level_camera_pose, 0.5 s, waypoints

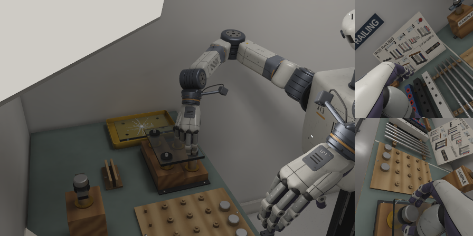R 54 671 973, 0 100 0, -15 0 -99, 44, tips 15 17 125, 23 76 125, 6 76 125, -10 40 66, -21 40 59. L 209 460 470, 0 100 0, 96 0 30, 96, tips 15 12 123, 21 -106 124, 4 -106 125, -13 -107 122, -28 -104 102. Base. Camera 1596, 0 50 87, 100 0 0
R513668493500600500485500401044t500500500i500500500m500500500r500500500l500500500 L552615367500600500596500530096t500500500i500500500m500500500r500500500l500500500 B500500500

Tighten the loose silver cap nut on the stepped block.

R513668493500600500581500442044m500501500l499500500
